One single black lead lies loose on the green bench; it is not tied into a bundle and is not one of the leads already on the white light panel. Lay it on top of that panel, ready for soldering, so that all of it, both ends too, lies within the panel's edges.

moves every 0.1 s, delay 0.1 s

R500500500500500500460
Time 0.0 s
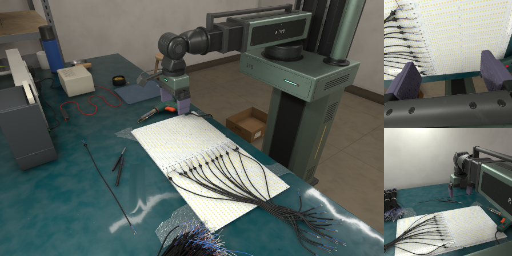C533 R486599436500600500445500583094e507550450

R497500498500502500460
R492500494500506500460
R486500490500511500460
R481500487500515500460
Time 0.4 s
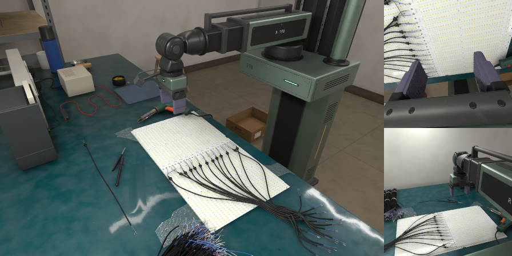C533 R483599434500600500450500587067e505550448

R478500485500517500468
R478500484500518500500
R478500484500518500500
R477500484500518500500
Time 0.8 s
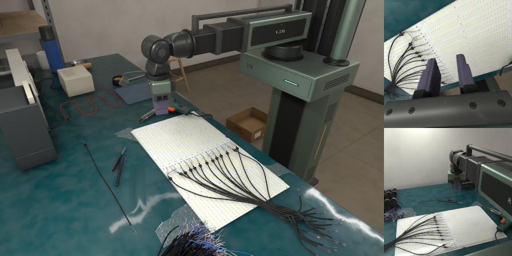C533 R474599428500600500475500597028e496550442

R477500484500518500500
R478500484499517501500
R478500484499517501500
R478500485500518500500
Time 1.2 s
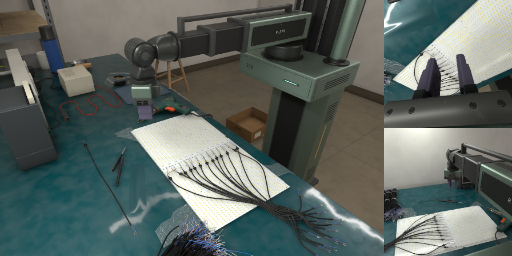C533 R464599421500600500502500600028e486550435

R478500484500518500500
R478500484500518500500
R478500484500518500500
R477500484500517500500
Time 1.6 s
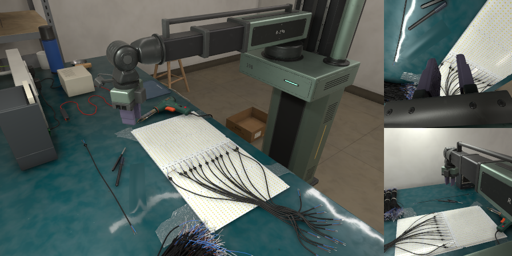C533 R454599414501600500531500595028e476550428

R478500484500517501500
R478500484500518501500
R478500485500518500500
R477500485499517500500
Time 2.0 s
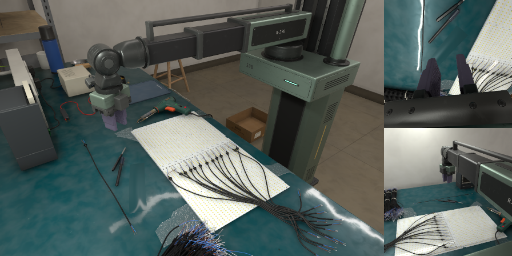C533 R443599407500600500556500583028e466550421

R478500484499517500500
R478500484500518500500
R481500486500515501500
R485500490500511501500
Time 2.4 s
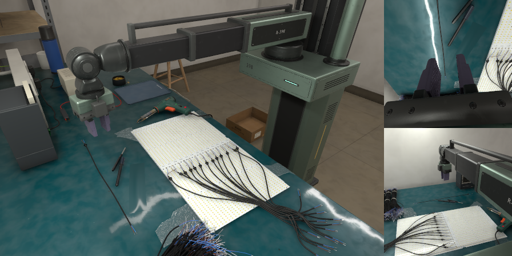C533 R433599400500600500576500565028e455550414

R492500494500507500500
R497500498
hold
R500500500
hold
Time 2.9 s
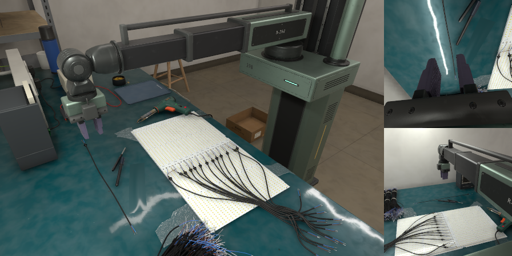C533 R430599397500600500581500558028e451550411

R500502500
R500507500e500507500
R500514500e500514500
R500521500e500519500
R500526500e500521500
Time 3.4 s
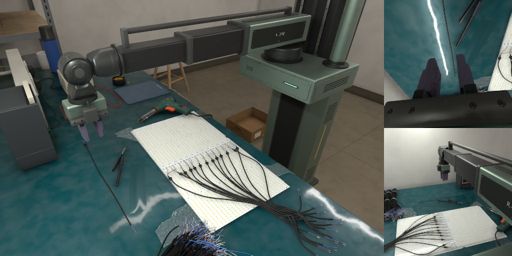C533 R430602397500600500581500558028e451553411

R500529500e500522500
R500529500e500521500
R500527500e500521500
R500528500e500521500
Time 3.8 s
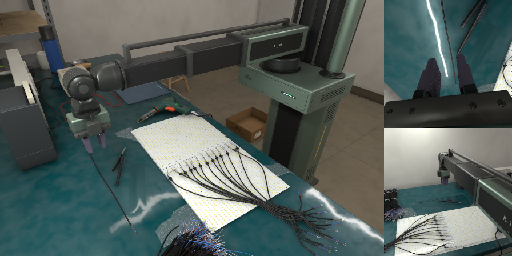C533 R430612397500600500581500558028e451563411

R500528500e500521500
R500528500e500521500
R500528500e500521500
R500528500e500521500
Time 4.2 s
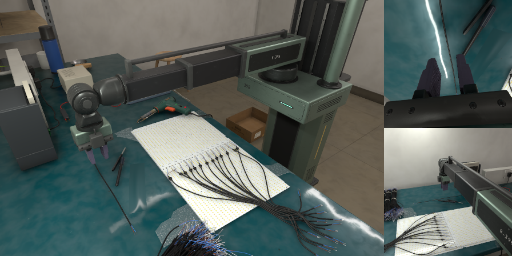C533 R430622397500600500581500558028e451573411

R500525500e500521500
R500519500e500519500
R500510500e500510500
hold
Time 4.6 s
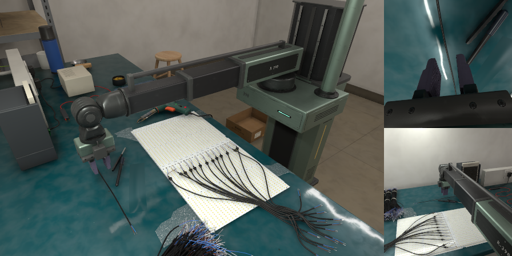C533 R430632397500600500581500558028e451583411

hold
hold
hold
R500502500
R500507500e500507500
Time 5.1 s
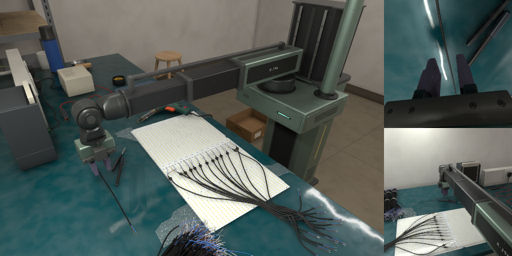C533 R430632398500600500581500558028e451583411

R500514500e500514500
R500519500e500519500
R500519500e500519500
R500514500e500514500
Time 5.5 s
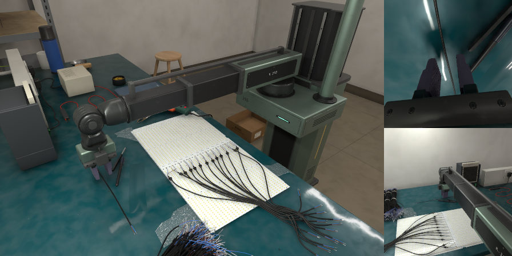C533 R430639398500600500581500558028e451591411

hold
hold
R500499500500500500472
hold
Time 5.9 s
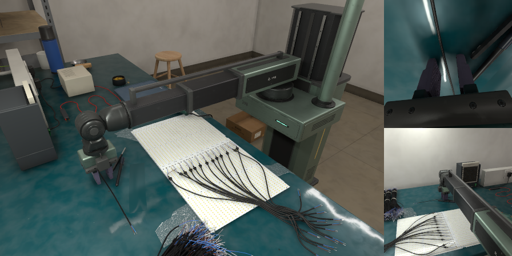C533 R430641398500600500581500558028e451592411

hold
hold
hold
hold
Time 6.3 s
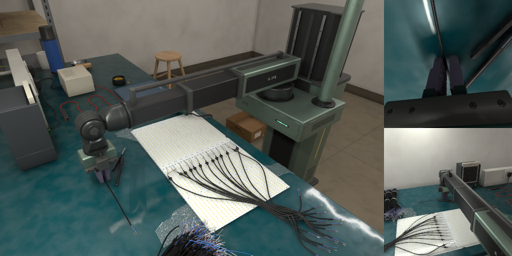C533 R430641398500600500581500558003e451592411

hold
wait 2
R500498500
R500495500e500495500
R500490500e500490500
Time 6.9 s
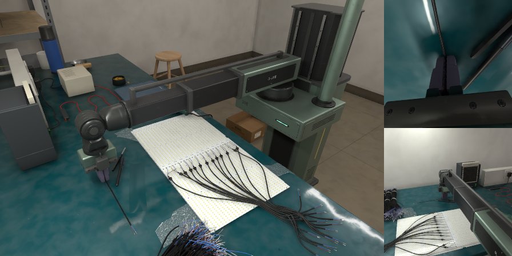C533 R430640398500600500581500558003e451592411

R500484500e500484500
R500479500e500480500
R500476500e500478500
R500473500e500478500
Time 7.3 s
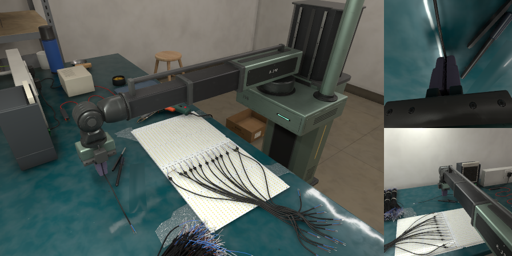C533 R430633398500600500581500558003e451585411

R500471500e500479500
R500472500e500479500
R500472500e500479500
R500472500e500479500
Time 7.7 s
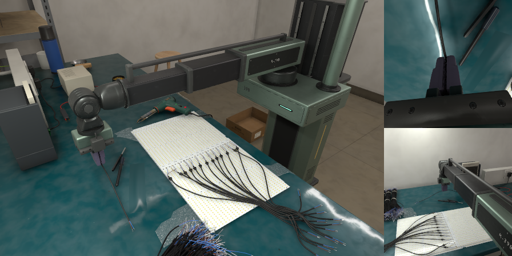C533 R430623398500600500581500558003e451575411

R500472500e500479500
R500472500e500479500
R500471500e500479500
R500471500e500479500
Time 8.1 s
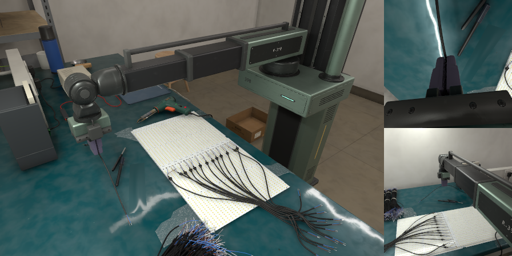C533 R430611398500600500581500558003e451563411

R500472499e500479500
R500473499e500479500
R500472500e500479500
R500472500e500479500
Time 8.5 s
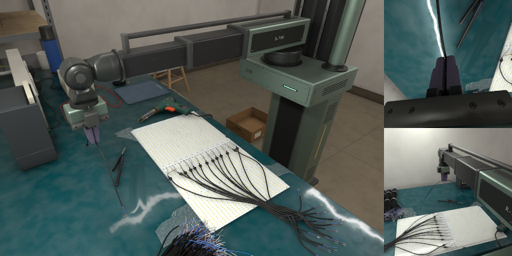C533 R430603397500600500581500558003e451555411

R500472500e500479500
R500472500e500479500
R500472500e500479500
R500473500e500479500
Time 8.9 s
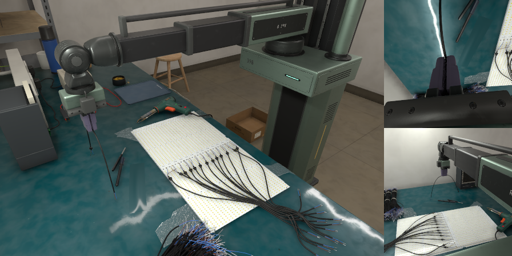C533 R430593397500600500581500558003e451545411

R500477500e500479500
R500482500e500482500
R500489500e500489500
hold
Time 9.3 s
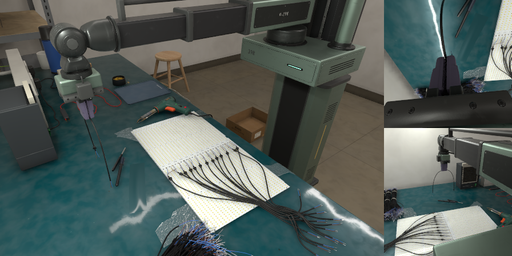C533 R430584397500600500581500558003e451536411

hold
hold
hold
hold
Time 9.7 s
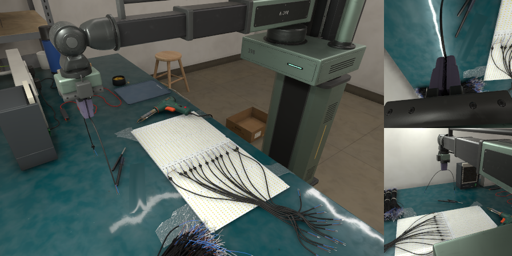C533 R430584397500600500581500558003e451535411

R502500501
R505500502
R510499503
R514500504500501500500
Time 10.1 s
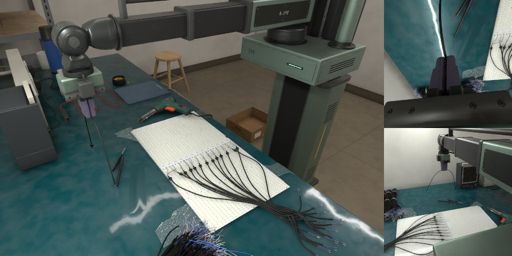C533 R433584398500600500581500558003e453535412

R519500506
R523500507500501500500
R527499508
R531500509500501500500
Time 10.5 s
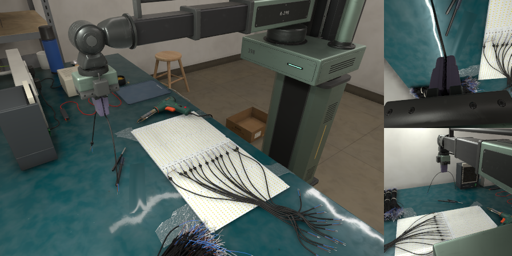C533 R441584401500600500582500557003e460535414

R534500511
R537500512500501499500
R539500512500502499500
R540500512500502500500
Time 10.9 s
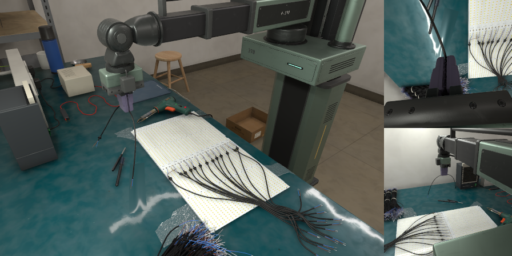C533 R457584405500600500583500556003e475535420

R541500512500502500500
R542500512
R542500513501501499500
R541500513500502499500
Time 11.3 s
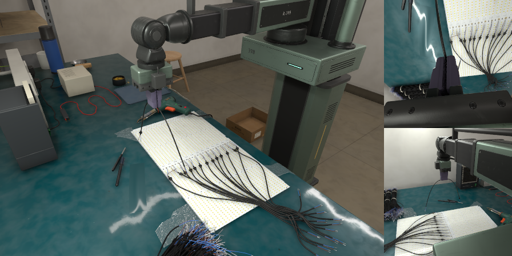C533 R476584411500600500584500554003e493535426

R540500512500502500500
R538500511
R535500510500501499500
R531500510
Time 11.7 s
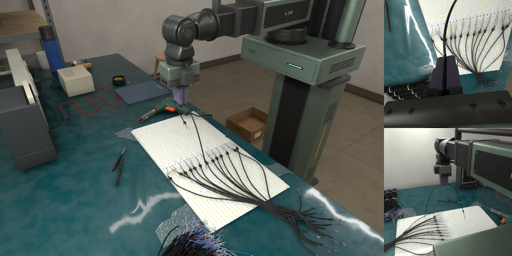C533 R493584416500600500586500552003e510535432

R528500509500501500500
R525500507
R520500506500501500500
R515500505
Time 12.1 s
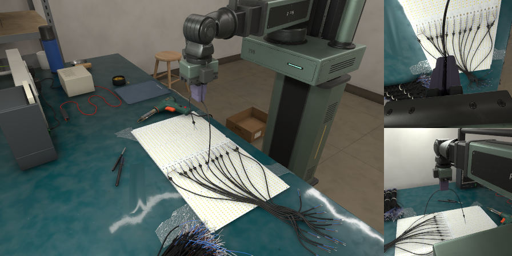C533 R505584420500600500586500550003e522535437

R510500503
R506500502
R503500501
hold
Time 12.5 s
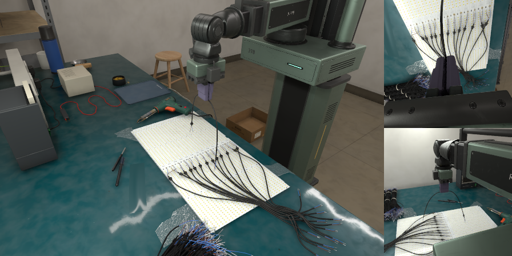C533 R509584421500600500587500550003e527535439

hold
hold
hold
hold
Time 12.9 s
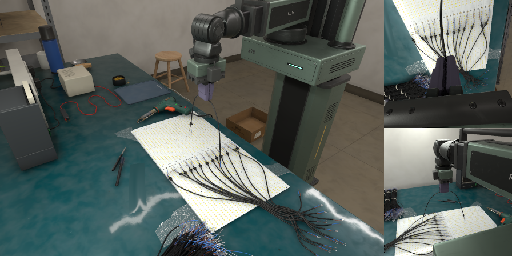C533 R509584421500600500587500550003e527535439

hold
hold
R500501500
R500504500
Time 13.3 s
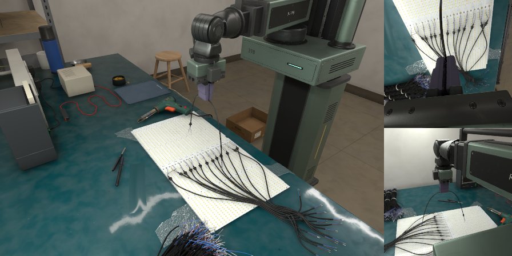C533 R509584421500600500587500550003e527535439

R500508500e500508500
R500513500e500513500
R500519500e500518500
R500523500e500521500
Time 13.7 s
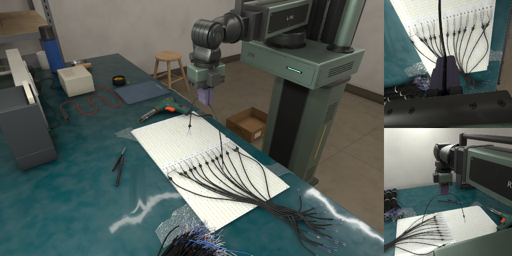C533 R509588421500600500587500550003e527538439

R500527500e500522500
R500528500e500521500
R500528500e500521500
R500527500e500521500
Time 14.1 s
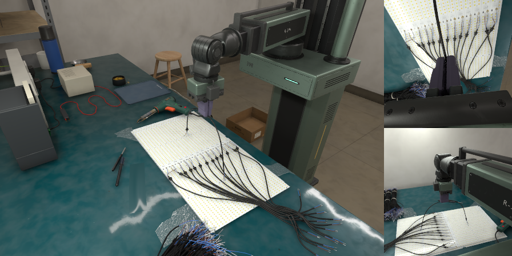C533 R509598421500600500587500550003e527548439

R500529500e500521500
R500528500e500521500
R500528500e500521500
R500528500e500521500
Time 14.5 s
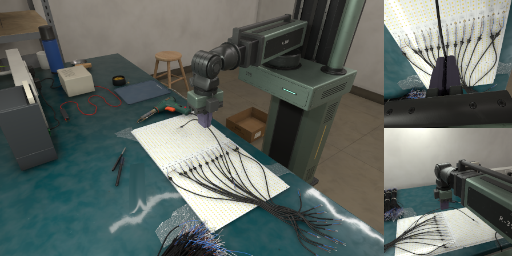C533 R509608421500600500587500550003e527558439

R500529500e500521500
R500528500e500521500
R500527500e500521500
R500527500e500521500
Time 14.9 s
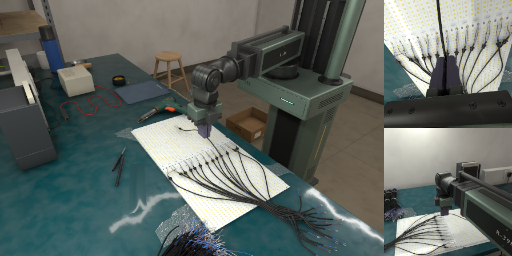C533 R509618421500600500587500550003e527568439

R500528500e500521500
R500528500e500521500
R500527500e500521500
R500527500e500521500
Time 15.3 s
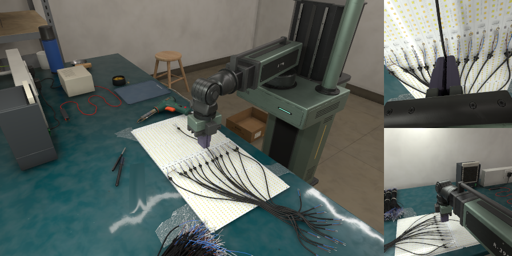C533 R509628421500600500587500550003e527578439

R500524500e500521500
R500520500e500520500
R500512500e500512500
R500504500e500504500
